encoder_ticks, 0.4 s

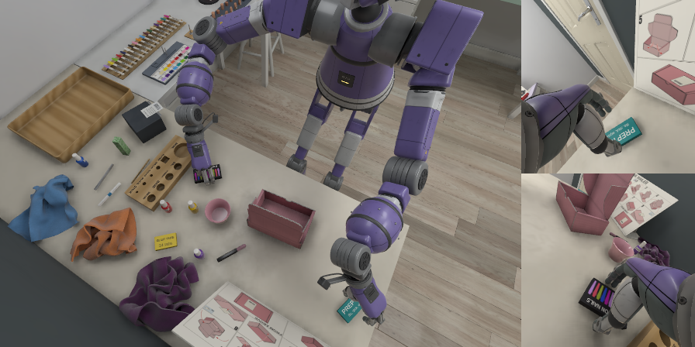R joints 43 65 -42 95 82 -41 -31, 459 -303 801, 0 0 -100, 73 68 0, 72, tips 15 3 124, 24 90 126, 6 91 125, -10 40 66. L joints 67 17 -24 64 -8 -94 79, 617 316 852, 0 0 -100, -33 -95 0, 59, tips 15 -10 125, 24 -84 125, 6 -84 126, -10 -40 66. Torso joints 455. Base. Camera 789 129 1700, -41 -26 -88, -51 86 -2
2540,2783,1574,3133,2985,1585,1691,72,15,3,124,24,90,126,6,91,125,-10,40,66,2807,2244,1772,2772,1960,975,2949,59,15,-10,125,24,-84,125,6,-84,126,-10,-40,66,455,0,0,2048

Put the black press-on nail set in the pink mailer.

2537,2776,1571,3126,2981,1589,1688,66,15,9,124,24,86,126,6,85,125,-10,40,66,2807,2244,1772,2772,1960,975,2949,59,15,-10,125,24,-84,125,6,-84,126,-10,-40,66,455,0,0,2048
